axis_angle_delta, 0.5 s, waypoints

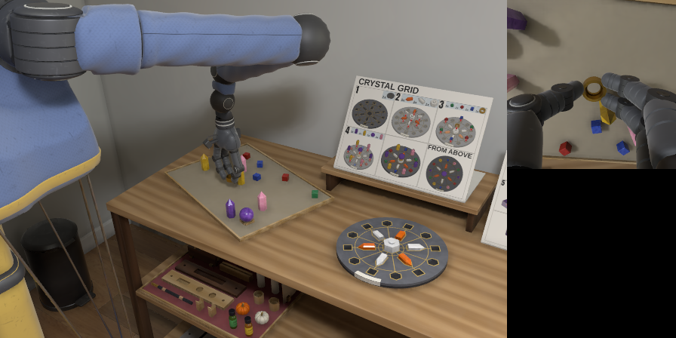R 667 -50 78, 1 0 -100, 22 98 0, 23, tips 0 -22 177, 15 22 178, -15 24 178. Base. Camera -411 -1238 981, 62 62 -48, 68 -73 -7

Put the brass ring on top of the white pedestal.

position: 1.5 -18.5 5.5; rotation: -0.01 0.02 -1.00 17.5; gripper: 0.7; thumb: 0.0 0.8 -0.3; index: 0.0 -0.6 -0.2; middle: 0.0 -0.6 -0.2
base: 0.0 0.0 0.0
